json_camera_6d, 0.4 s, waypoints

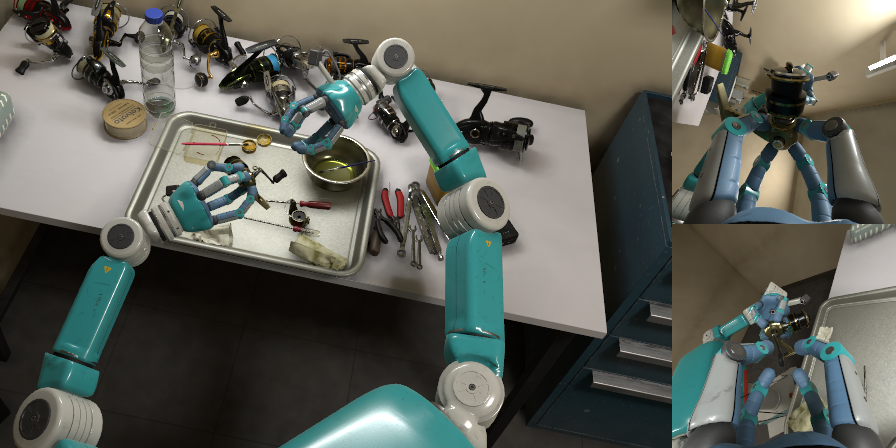R -70 -145 1238, -78 62 -8, 18 35 92, 34, tips 0 -24 123, 24 0 123, 0 24 123, -23 0 123. L -150 -71 1206, 86 -47 20, -50 -84 19, 27, tips 0 22 122, 25 0 122, 0 -18 121, -16 0 121. Camera 1097, 13 -63 -77
{"right": {"position": [-0.070, -0.145, 1.238], "rotation": [-0.600, -0.700, 0.386, 0.180, 0.351, 0.919], "gripper": 0.034, "thumb": [0.000, -0.024, 0.123], "index": [0.024, 0.000, 0.123], "middle": [0.000, 0.024, 0.123], "ring": [-0.023, 0.000, 0.123]}, "left": {"position": [-0.150, -0.071, 1.206], "rotation": [-0.078, 0.259, 0.963, -0.504, -0.843, 0.186], "gripper": 0.027, "thumb": [0.000, 0.022, 0.122], "index": [0.025, 0.000, 0.122], "middle": [0.000, -0.018, 0.121], "ring": [-0.016, 0.000, 0.121]}}

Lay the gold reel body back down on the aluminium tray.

{"right": {"position": [-0.069, -0.145, 1.238], "rotation": [-0.600, -0.701, 0.386, 0.181, 0.351, 0.919], "gripper": 0.034, "thumb": [0.000, -0.024, 0.124], "index": [0.024, 0.000, 0.123], "middle": [0.000, 0.023, 0.123], "ring": [-0.024, 0.000, 0.123]}, "left": {"position": [-0.136, -0.098, 1.223], "rotation": [0.193, 0.453, 0.871, -0.424, -0.762, 0.490], "gripper": 0.012, "thumb": [0.001, -0.002, 0.109], "index": [-0.008, 0.000, 0.102], "middle": [0.008, 0.007, 0.106], "ring": [-0.001, -0.001, 0.113]}}
